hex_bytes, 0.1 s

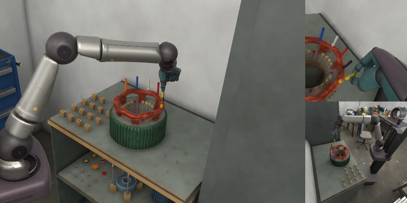R 95 669 1169, -2 100 4, 28 -3 96, 0, tips 15 35 124, 16 54 126, 6 45 64, -10 42 57, -22 41 52. Base. Camera 951, 4 54 84, 100 -7 0

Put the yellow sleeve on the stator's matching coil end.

7FD7FB812800800800FFF800800800800800800800800800800800800800800800800800800
